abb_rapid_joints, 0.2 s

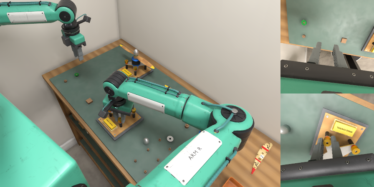R joints 85 14 -98 111 82 -84 -102, 435 40 87, -1 0 -100, -33 94 0, 19. L joints 106 66 -102 113 97 -90 -143, 520 358 216, 0 0 -100, -15 -99 0, 29. Torso joints 678. Base. Camera 109 -305 769, 54 40 -74, 61 -79 1
T_ROB_R: MoveAbsJ [85.1,14.0,-97.7,110.8,82.5,-83.5,-101.8], vmax, fine, tool0;
T_ROB_R: g_MoveTo 18.7;
T_ROB_L: MoveAbsJ [105.8,66.2,-101.7,112.8,96.6,-90.1,-143.0], vmax, fine, tool0;
T_ROB_L: g_MoveTo 29.1;
Set_torso [678.5];
Set_base [0.0,0.0,0.0];

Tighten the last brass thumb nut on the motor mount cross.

T_ROB_R: MoveAbsJ [83.8,14.2,-96.6,110.9,81.3,-84.9,-72.9], vmax, fine, tool0;
T_ROB_R: g_MoveTo 0.0;
T_ROB_L: MoveAbsJ [105.7,66.2,-101.7,112.8,96.5,-89.9,-142.9], vmax, fine, tool0;
Set_torso [680.1];
Set_base [0.0,-0.1,0.0];
